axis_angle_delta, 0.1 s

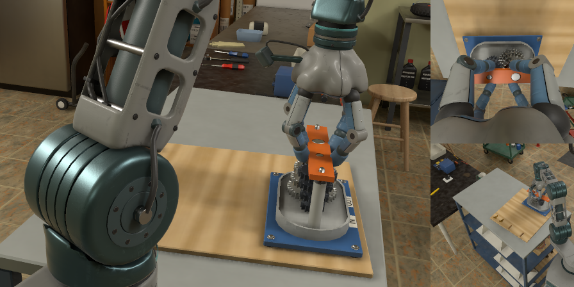R 531 -302 126, 0 0 -100, 68 -73 0, 46, tips 0 -32 156, 33 0 156, 0 33 157, -34 0 157. Base. Camera -221 -210 436, 92 8 -39, 11 -99 5

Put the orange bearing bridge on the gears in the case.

position: 0.0 0.0 -0.4; gripper: 3.1; thumb: 0.0 1.7 -0.7; index: -2.6 0.1 -1.2; middle: -0.1 -2.9 -1.4; ring: 2.9 0.1 -1.4
base: 0.0 0.0 0.0
